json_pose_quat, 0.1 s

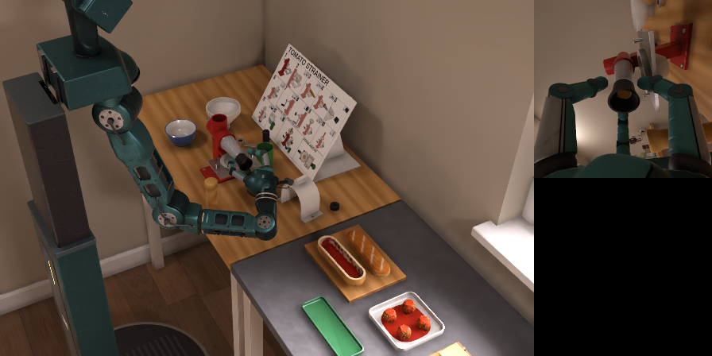R 433 -4 1031, 5 100 0, -71 4 -70, 51, tips 0 -34 152, 29 17 152, -29 17 152. Base. Camera -374 -1477 2335, 40 66 -63, 86 -51 0
{"arm": {"position": [0.433, -0.004, 1.031], "rotation": [0.660, -0.645, 0.289, 0.254], "gripper": 0.051, "thumb": [0.000, -0.034, 0.152], "index": [0.029, 0.017, 0.152], "middle": [-0.029, 0.017, 0.152]}, "base": [0.000, 0.000, 0.000]}

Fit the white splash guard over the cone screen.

{"arm": {"position": [0.433, -0.005, 1.031], "gripper": 0.056, "thumb": [0.000, -0.036, 0.152], "index": [0.031, 0.018, 0.152], "middle": [-0.031, 0.018, 0.152]}}
